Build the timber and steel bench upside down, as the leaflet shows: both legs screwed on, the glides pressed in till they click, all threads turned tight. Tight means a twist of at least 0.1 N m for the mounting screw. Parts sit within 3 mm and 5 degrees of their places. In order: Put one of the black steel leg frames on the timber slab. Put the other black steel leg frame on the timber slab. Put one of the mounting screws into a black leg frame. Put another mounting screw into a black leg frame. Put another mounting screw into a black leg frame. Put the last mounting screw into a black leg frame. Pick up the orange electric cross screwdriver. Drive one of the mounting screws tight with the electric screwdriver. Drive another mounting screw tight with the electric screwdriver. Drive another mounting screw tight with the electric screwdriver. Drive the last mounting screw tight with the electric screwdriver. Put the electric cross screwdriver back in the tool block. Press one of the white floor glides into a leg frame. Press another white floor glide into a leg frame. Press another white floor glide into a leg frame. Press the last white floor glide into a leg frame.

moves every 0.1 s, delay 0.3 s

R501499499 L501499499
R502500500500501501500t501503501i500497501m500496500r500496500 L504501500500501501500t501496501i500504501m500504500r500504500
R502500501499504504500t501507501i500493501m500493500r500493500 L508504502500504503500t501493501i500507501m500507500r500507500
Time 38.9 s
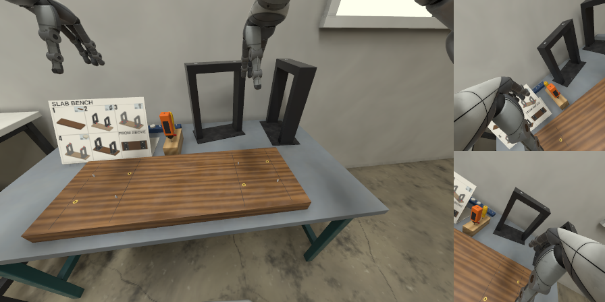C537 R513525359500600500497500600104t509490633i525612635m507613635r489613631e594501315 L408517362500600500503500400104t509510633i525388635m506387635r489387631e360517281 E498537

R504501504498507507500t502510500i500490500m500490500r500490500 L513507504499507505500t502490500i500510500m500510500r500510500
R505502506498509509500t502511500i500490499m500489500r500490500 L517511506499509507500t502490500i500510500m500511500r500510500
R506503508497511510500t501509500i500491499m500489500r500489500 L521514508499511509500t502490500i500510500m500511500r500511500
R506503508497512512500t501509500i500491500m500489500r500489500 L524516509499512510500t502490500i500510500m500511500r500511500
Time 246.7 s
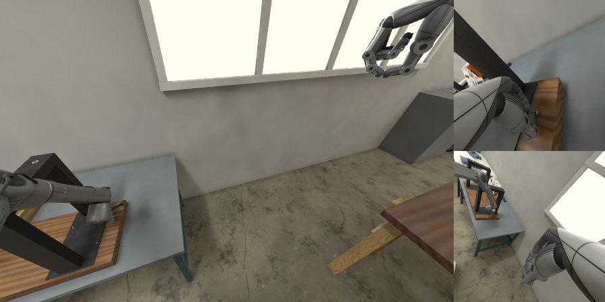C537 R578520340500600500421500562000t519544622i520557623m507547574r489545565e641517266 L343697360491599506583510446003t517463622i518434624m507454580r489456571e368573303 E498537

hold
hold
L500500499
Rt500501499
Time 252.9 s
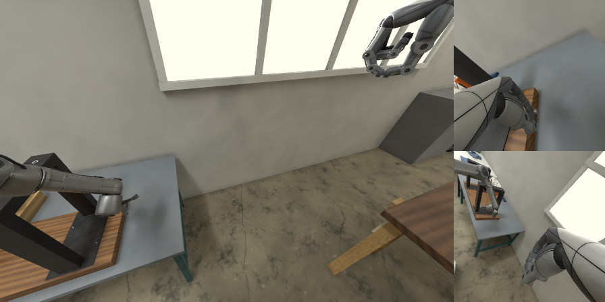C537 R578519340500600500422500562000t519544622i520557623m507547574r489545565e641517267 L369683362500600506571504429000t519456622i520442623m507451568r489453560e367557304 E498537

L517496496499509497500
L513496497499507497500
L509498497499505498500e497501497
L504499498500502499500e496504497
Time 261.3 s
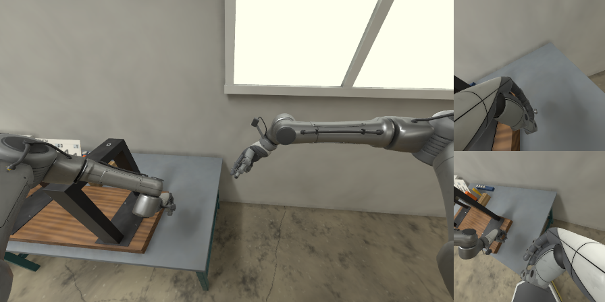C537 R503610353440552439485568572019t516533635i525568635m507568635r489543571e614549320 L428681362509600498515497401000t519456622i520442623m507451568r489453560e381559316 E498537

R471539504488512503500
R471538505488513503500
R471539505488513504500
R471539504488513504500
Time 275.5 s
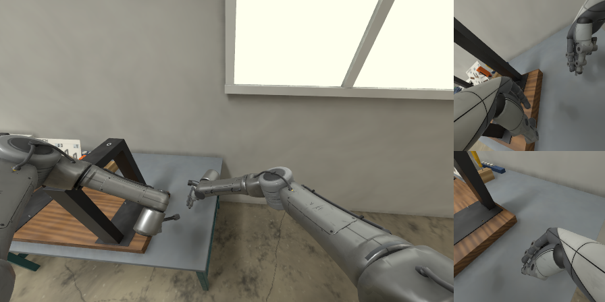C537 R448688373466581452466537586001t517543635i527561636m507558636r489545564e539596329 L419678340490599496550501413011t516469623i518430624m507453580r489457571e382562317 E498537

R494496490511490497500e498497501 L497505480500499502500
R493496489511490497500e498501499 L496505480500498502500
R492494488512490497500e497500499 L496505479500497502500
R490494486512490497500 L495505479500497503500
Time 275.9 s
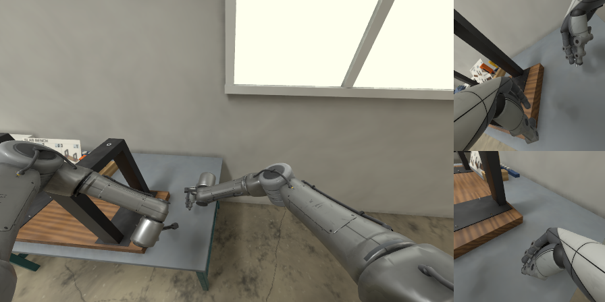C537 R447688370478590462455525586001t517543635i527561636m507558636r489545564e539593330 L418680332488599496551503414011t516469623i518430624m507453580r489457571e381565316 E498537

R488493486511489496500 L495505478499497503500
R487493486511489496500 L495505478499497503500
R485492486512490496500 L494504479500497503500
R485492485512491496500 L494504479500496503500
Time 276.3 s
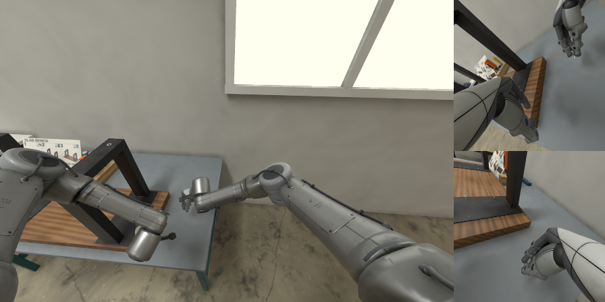C537 R443687366488596476443513581001t517543635i527561636m507558636r489545564e538594330 L415683324485599495554504416011t516469623i518430624m507453580r489457571e381570315 E498537

R486492486510491497500 L495504481500496503500
R489493489508492497500 L496503484500497502500
R492495492506494498500 L498502488500498502500
R495496494504496499500 L498501492
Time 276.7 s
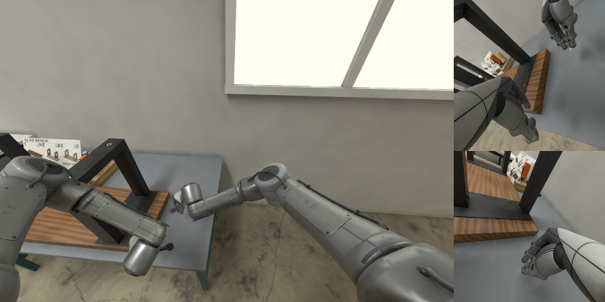C537 R437684361496600492432503573001t517543635i527561636m507558636r489545564e534593329 L412685315481598494558506419011t516469623i518430624m507453580r489457571e381575313 E498537

R498498496
hold
R501499499500500500500 L501499499
hold
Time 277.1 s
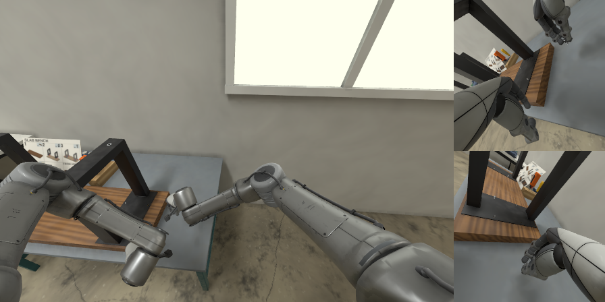C537 R434682359500600500426500568001t517543635i527561636m507558636r489545564e532593328 L411686311480598493560507421011t516469623i518430624m507453580r489457571e381578313 E498537

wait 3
R501499500
hold
hold
R501499499
hold
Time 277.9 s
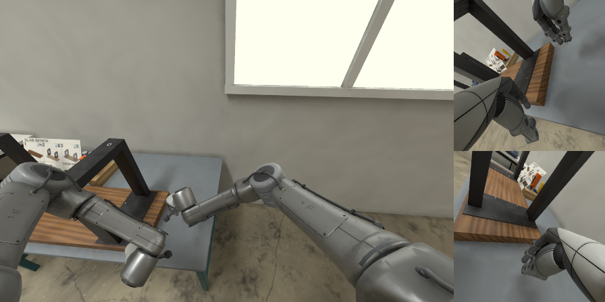C537 R433682359500600500426500568001t517543635i527561636m507558636r489545564e532593328 L411686311479598493560507420011t516469623i518430624m507453580r489457571e381578313 E498537

R501502499
R501506499
R501512499
R501518499e492512492
R501521499e491513491
R501522499e493519488
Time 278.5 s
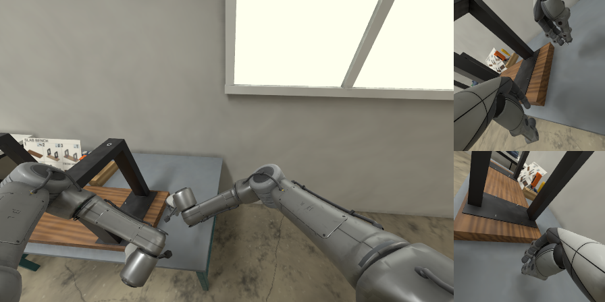C537 R433684359500600500426500568000t517543635i527561636m507558636r489545564e531595327 L411686311479598493560507420011t516469623i518430624m507453580r489457571e381578313 E498537

R501522498e495526484
R501522499e495528481
R501520499e494525482
R501516499t501508497i498494498m500498499e494519485
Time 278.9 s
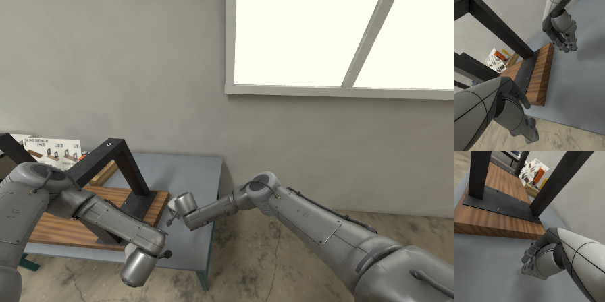C537 R433694359500600499426500568000t517543635i527561636m507558636r489545564e529603322 L411686311479598493560507420011t516469623i518430624m507453580r489457571e381577313 E498537

R502511499t501507497e495513488
R501507499t501506498i498495499e495508491
R501505499
R501503499
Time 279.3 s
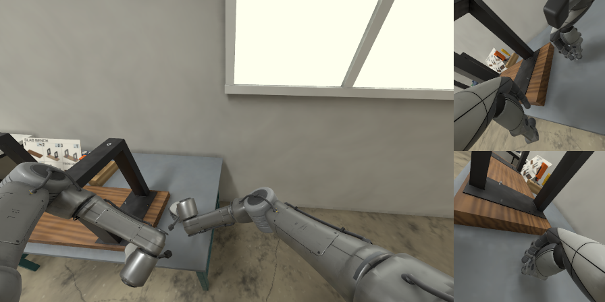C537 R433702359500600499426500568000t517543635i526561636m507558635r489545564e527611316 L411686311479598493560507420011t516469623i518430624m507453580r489457571e381577313 E498537

R501501499 L501499499
hold
R501500499
hold
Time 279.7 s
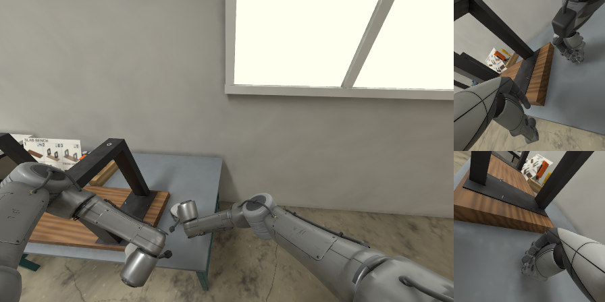C537 R434705359500600500426500568000t517543635i526561636m507557635r489545564e526612315 L411686311479598493560507420011t516469623i518430624m507453580r489457571e381578313 E498537

hold
hold
Rt501504499i499497499m500500501
Rt500499500i500500501m500499500
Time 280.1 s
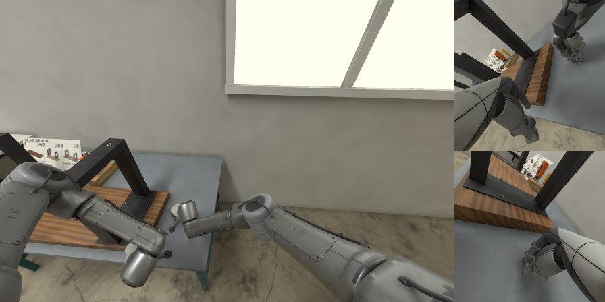C537 R433705359500600500426500568000t517542635i526561636m507557635r489545564e526613315 L411686311479598493560507420011t516469623i518430624m507453580r489457571e381578313 E498537

Ri500501500m500501500
Rt500499500
Ri500501499m500502500
Rt500499500m500503500
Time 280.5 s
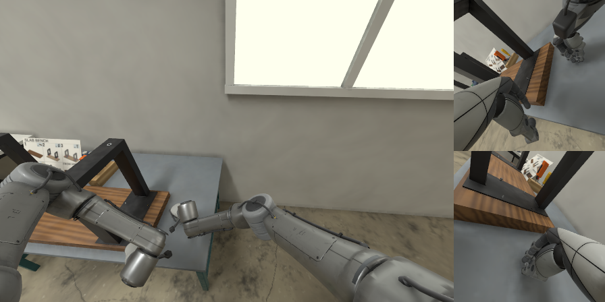C537 R433705360500600500426500568003t517541635i526563637m507557635r489545564e526613315 L411686311479598493560507420011t516469623i518430624m507453580r489457571e381578313 E498537

Rt499495499i499505499m500506500
Rt499492499i499508499m500510500r500499504
Rt499491499i500509499m500511500r500499505
Ri500504500m500507500r500499505
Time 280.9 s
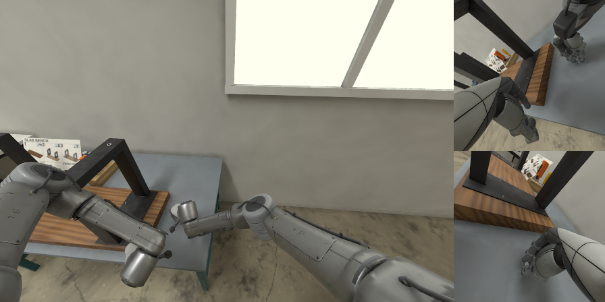C537 R433705359500600500426500568007t517539635i526564636m507560635r489545564e526613315 L411686311479598493560507420011t516469623i518430624m507453580r489457571e381578313 E498537

Rr500499504
Ri500499500
Ri500499500
hold
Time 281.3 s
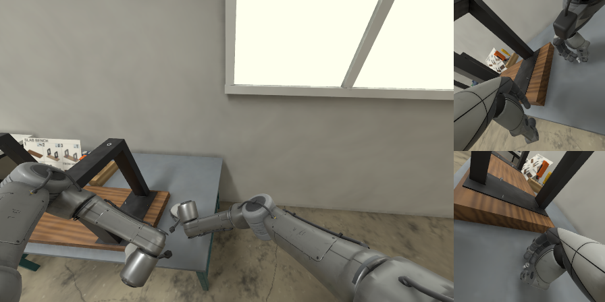C537 R433705359500600500426500568024t515531634i525572635m507571635r489544570e526613315 L411686311479598493560507420011t516469623i518430624m507453580r489457571e381578313 E498537

hold
R501493498
R502486498
R506479499
R511474499
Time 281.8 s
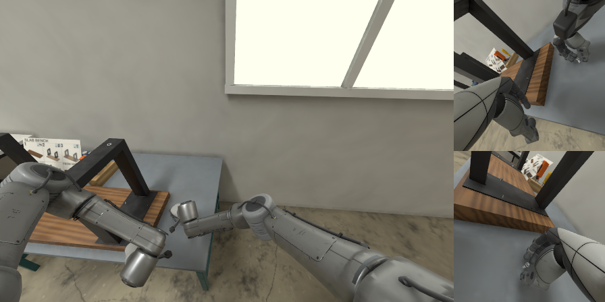C537 R433704359500600500426500568024t515530634i525571635m507571635r489543571e526612315 L411686311479598493560507420011t516469623i518430624m507453580r489457571e381578313 E498537

R520470498e528481522 L501498500500499500500
R529469498e536478523 L501498501
R537466499e542476522 L502497501
R541464498e546474520 L502497501
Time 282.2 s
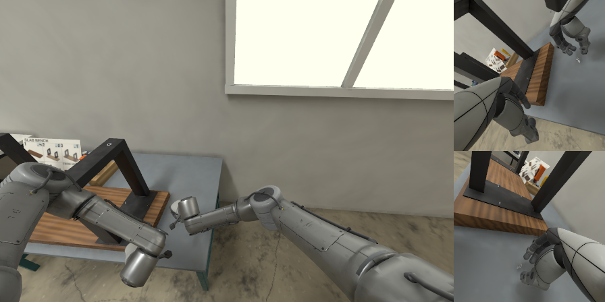C537 R438694359500600500426499568024t515530634i525571635m507571635r489543571e536607322 L411686311480598493561507421011t516469623i518430624m507453580r489457571e381577313 E498537

R542462498e545472517 L501497501500499500500
R542462498e544469514 L501497501
R541461498e541466512 L502497502
R541461499499499499500 L502498502500499500500
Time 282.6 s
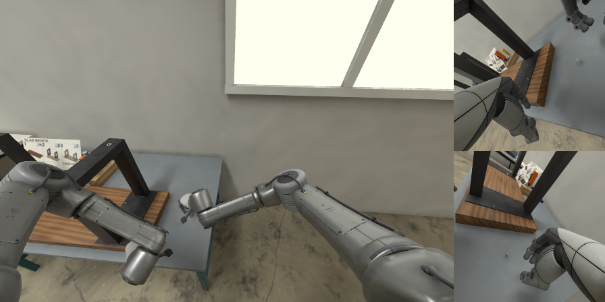C537 R454679359499600501427499568024t515530634i525571635m507571635r489543571e556596330 L411685311480598493561507421011t516469623i518430624m507453580r489457571e380577313 E498537

R540460499 L502497503
R540460500 L503497504500499500500
R540459500 L503497505500499500500
R539459499499499499500e536457498 L503497505500498500500
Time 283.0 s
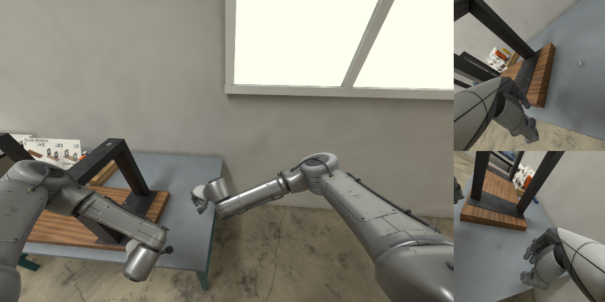C537 R471662358499600501426499567024t515530634i525571635m507571635r489543571e574583334 L411684313480598492562507422011t516469623i518430624m507453580r489457571e381576313 E498537

R538458499e533454496 L504497506
R537458500499499500500e533456492 L505497507501499500500
R537457500499499500500 L505498507501498500500
R537457500499498499500 L504498508500498500500
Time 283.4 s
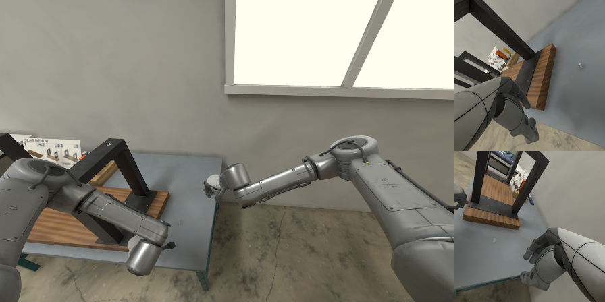C537 R487645358500600501426499567024t515530634i525571635m507571635r489543571e591566332 L412684315480598492564506423011t516469623i518430624m507453580r489457571e381575314 E498537

R536457499 L505499509500498500500
R535456499 L505498511500498500500
R535455499499499500500e527453475 L506499512500498501500
R535455498e524452472 L506499513500498500500
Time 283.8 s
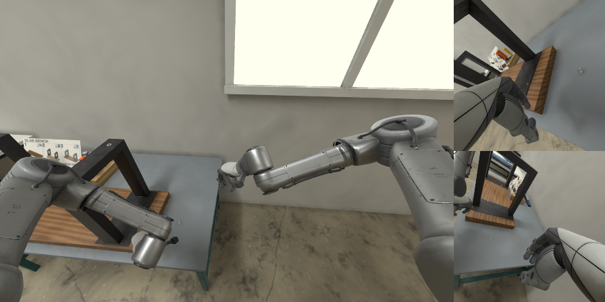C537 R502627358500600501424499565024t515530634i525571635m507571635r489543571e605549326 L414684319480598492566507425011t516469623i518430624m507453580r489457571e383575315 E498537

R534455497499499499500 L507500514500497500500
R534455497500499499500 L507501516500497500500
R534455497500498500500 L508502517500498500500
R535455495 L508502518501498500500
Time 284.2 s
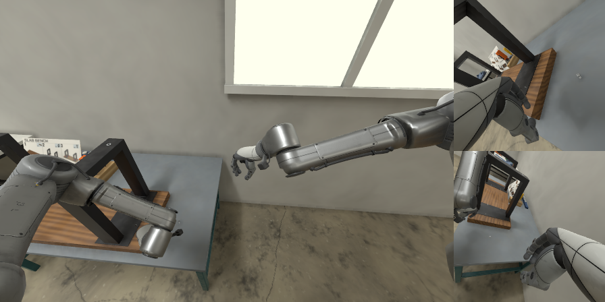C537 R517608358500600500423499564024t515530634i525571635m507571635r489543571e616530313 L417683325480598490569507428011t516469623i518430624m507453580r489457571e385574317 E498537

R535455494 L509504520501497500500
R534456493499499499500 L510505521500497500500
R534456491 L510506522500497500500
R535457490e515487463 L510507524500497500500
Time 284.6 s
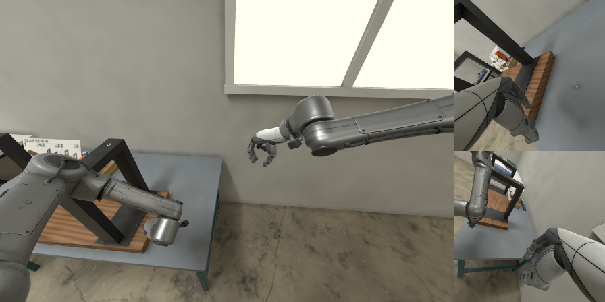C537 R531589356499600501422499563024t515530634i525571635m507571635r489543571e626517297 L420685333481598490572507431011t516469623i518430624m507453580r489457571e389576320 E498537

R536458488 L511509524501496500500
R537458486 L511510525501496500500
R537460484 L512511527501497499500
R537462483 L512512527500497499500
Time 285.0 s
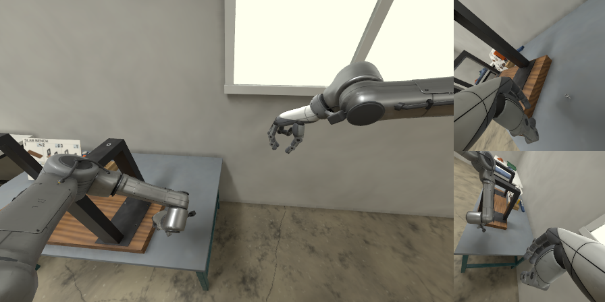C537 R546571352499600501422499562024t515530634i525571635m507571635r489543571e634511279 L425688344481597488575507435011t516469623i518430624m507453580r489457571e395579322 E498537

R533467484 L510511524500497500500
R528473486 L509510519501498500500
R520479489 L506508515
R513486492 L504505510501499499500
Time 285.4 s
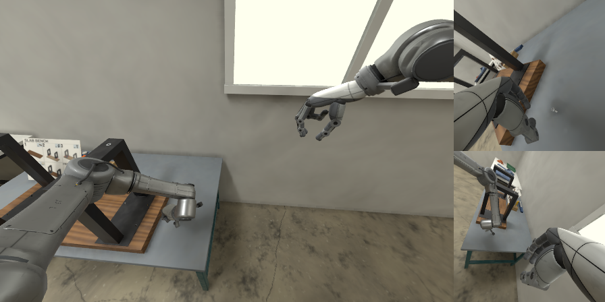C537 R562556346499600501422499562024t515530634i525571635m507571635r489543571e640514264 L430694355481597487579507438011t516469623i518430624m507453580r489457571e403584325 E498537

R506492496
L500500500
hold
hold
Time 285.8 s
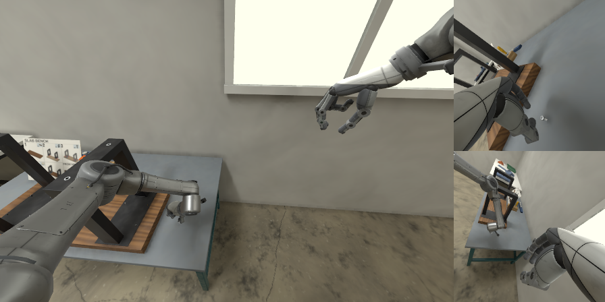C537 R568550342500600501422499562024t515530634i525571635m507571635r489543571e642516259 L432696360482598487580507440011t516469623i518430624m507453580r489457571e407586325 E498537

hold
hold
R497499498 L498500500
hold
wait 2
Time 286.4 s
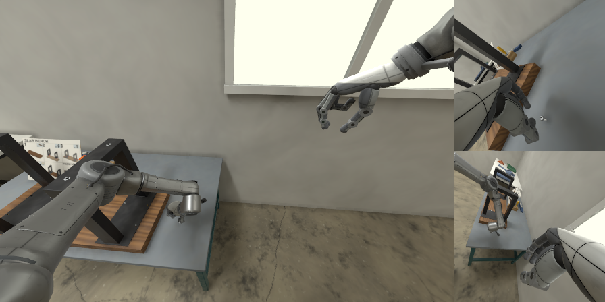C537 R568550342500600500422500562024t515530634i525571635m507571635r489543571e642515260 L432696360482598487580507440011t516469623i518430624m507453580r489457571e406586325 E498537

hold
L499504498
L499510498
L499516498
L499519497
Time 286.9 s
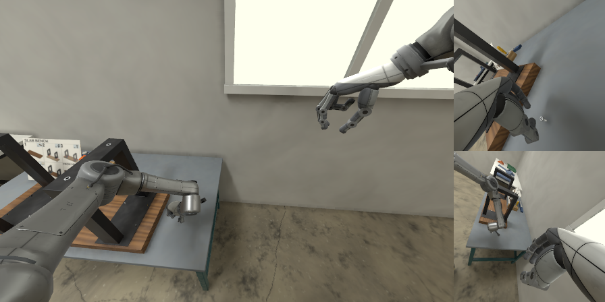C537 R568550342500600500422500562024t515530634i525571635m507571635r489543571e642515260 L432697360482598488580507440011t516469623i518430624m507453580r489457571e407587325 E498537

L499517498
L499512499
L499507499
L499504499
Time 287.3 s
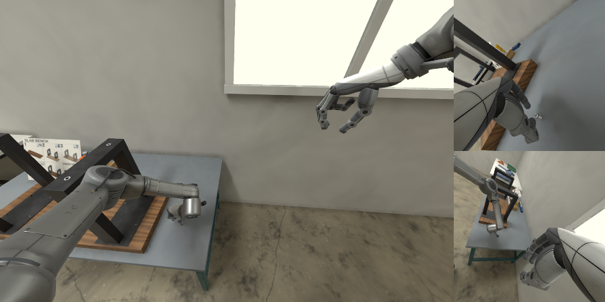C537 R568550342500600500422500562024t515530634i525571635m507571635r489543571e642515260 L431704359482598487580507440011t516469623i518430624m507453580r489457571e409592324 E498537

L500502499
hold
hold
hold
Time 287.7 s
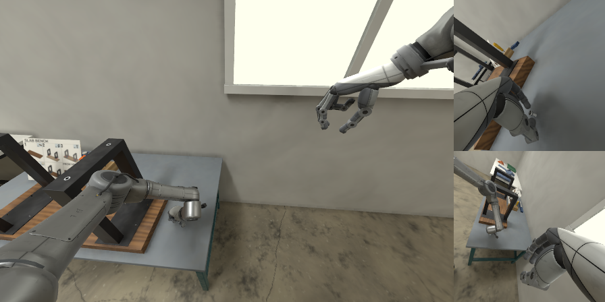C537 R568550342500600500422500562024t515530634i525571635m507571635r489543571e642515260 L431707359482598487580507440011t516469623i518430624m507453580r489457571e410594323 E498537

L499500499
L499501500
hold
hold
L499499499
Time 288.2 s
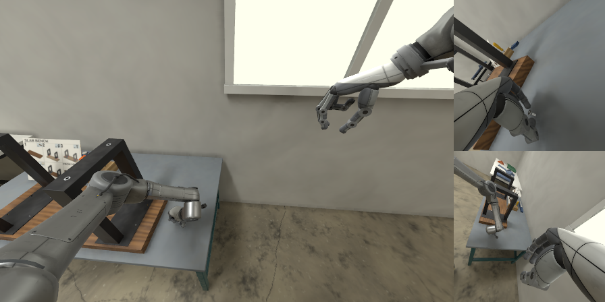C537 R568550342500600500422500562024t515530634i525571635m507571635r489543571e642515260 L431708359482598487580507440011t516469623i518430624m507453580r489457571e410595323 E498537

hold
Lt501497500i500502500
Lt501494500i500505500
Li500505500
Lt501494500i501506500
Lt501494500i501506500
Lt501494500i501506500
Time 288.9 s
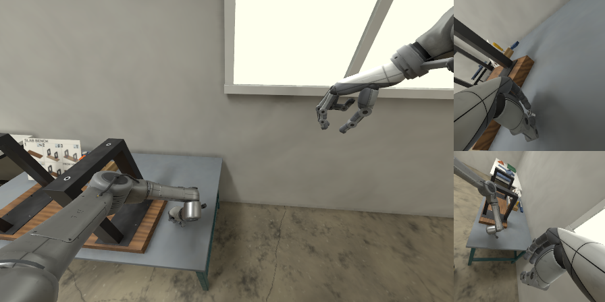C537 R568550342500600500422500562024t515530634i525571635m507571635r489543571e642515260 L431708360482598487580507440004t517464623i518434624m507453580r489457571e410595323 E498537

Lt500498499i500502499
Lt500496498i500505497m500500499r500500499
Lt501495497i501506496m500500496r500500497
L499499499t501494498i501506497
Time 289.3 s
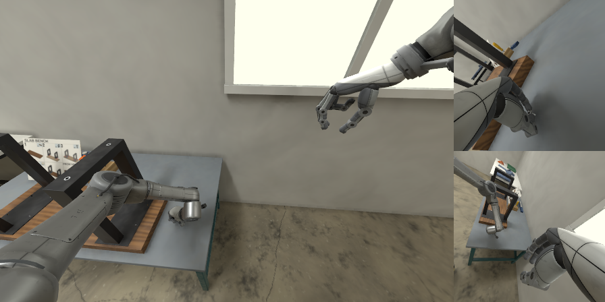C537 R568550342500600500422500562024t515530634i525571635m507571635r489543571e642515260 L431708360482598487580507440000t518460623i519437625m507453580r489457571e410595323 E498537

L499497499i501505498m500500497r500500497
L499496499t500498500i500501500m500500497r500500497
L500495499t500499500i500501500m500500497r500500497
L500494499t500500501i500500501m500500505r500500504
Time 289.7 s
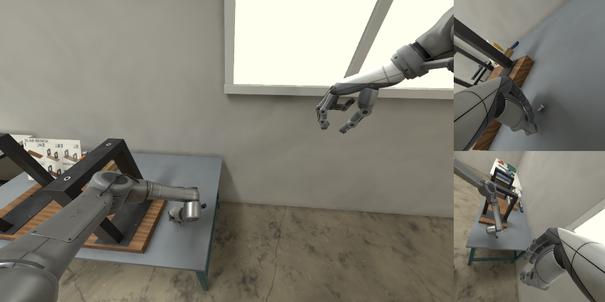C537 R568550342500600500422500562024t515530634i525571635m507571635r489543571e642515260 L431707359482598488580507440000t519456621i520442622m507453576r489456568e410594323 E498537

Lt500498501i500503501
Li500503501r500500505
Lt500501500i500501500
L500499500501501499500
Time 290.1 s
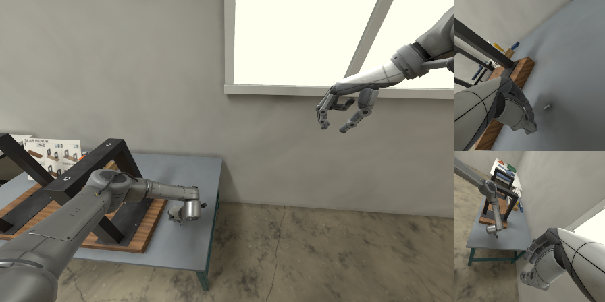C537 R568550342500600500422500562024t515530634i525571635m507571635r489543571e642515260 L432705359482598488580507440000t519456622i520441623m507454578r489457570e410593324 E498537

L502498501503502498500t499504500i499496500
L503498503505504497500t499506500i499494500
L504499504506505497500t499506500i499494500
L504499505507505496500
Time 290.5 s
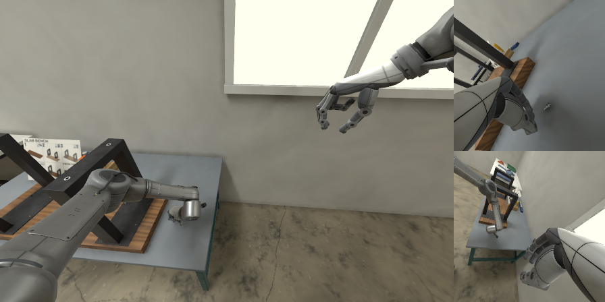C537 R568550342500600500422500562024t515530634i525571635m507571635r489543571e642515260 L432705360483598490579507439000t518458622i519441624m507453580r489457571e409593323 E498537

L505500505507506495500
L504502505507505496500
L503502504506504497500
L502502502504503498500
